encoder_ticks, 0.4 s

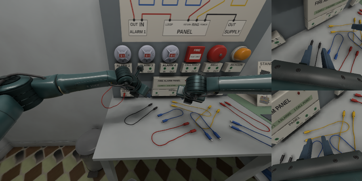R joints 121 51 -125 117 -122 77 101, 529 -298 119, 60 -36 -71, -51 -86 -1, 28. L joints 97 19 -92 93 -107 50 33, 551 -77 137, 47 -52 -71, -74 -67 0, 28. Torso joints 254. Base. Head -2 31. Camera 119 -3 425, 85 -3 -52, -3 -100 0
3428,2628,631,3377,655,2927,3198,28,3148,2267,1001,3102,836,2622,2428,28,254,0,0,2048,2026,2404

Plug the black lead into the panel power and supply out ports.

3428,2627,630,3377,654,2927,3199,28,3071,2229,966,3043,843,2532,2310,28,255,0,0,2048,2026,2404
